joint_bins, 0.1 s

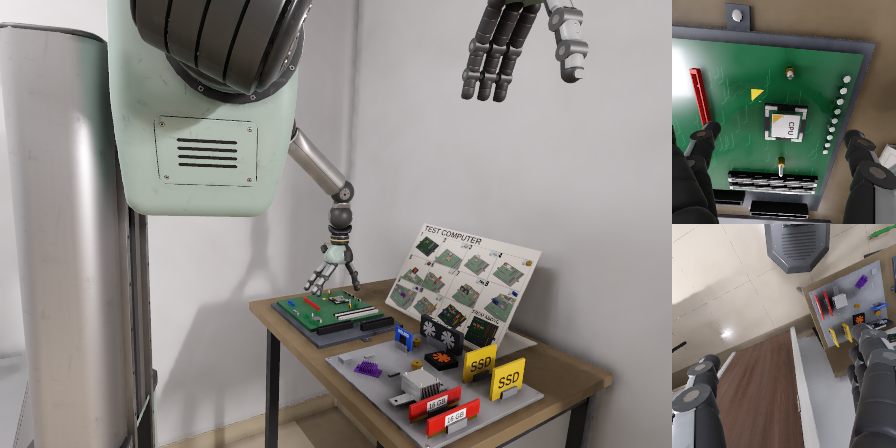R joints 157 31 -116 119 -74 54 82, 385 -142 574, 0 0 -100, 0 100 0, 126, tips 0 -75 145, 23 74 147, 0 74 147, -23 74 147. L joints 74 79 -117 74 -46 11 -71, 367 631 53, 1 -5 -100, 94 34 -1, 126, tips 0 72 146, 23 -102 129, 0 -72 147, -23 -102 130. Torso joints 902. Base. Camera 91 -561 482, 21 96 -18, 98 -20 5

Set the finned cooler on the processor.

128 128 128 128 128 128 128 255 128 128 128 128 128 128 128 128 128 128 128 128 128 128 128 128 128 128 128 255 128 128 128 128 128 128 128 128 128 128 128 128 128 128 128 128
